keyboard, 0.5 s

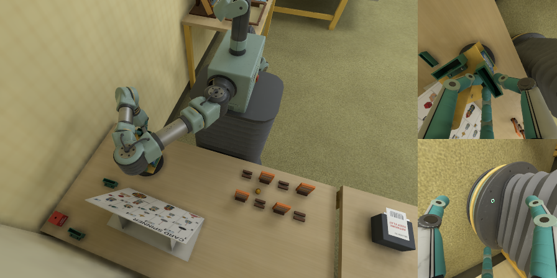R 305 1413 1030, -4 87 -49, -67 -39 -63, 142, tips 0 -82 147, 71 41 147, -71 41 147. L -328 867 592, 0 100 -2, 35 1 94, 21, tips 0 21 146, 14 -10 145, -14 -10 145. Base. Camera 1820, -1 85 53, 100 1 0

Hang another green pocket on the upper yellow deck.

L> a1 f9 s2 x15
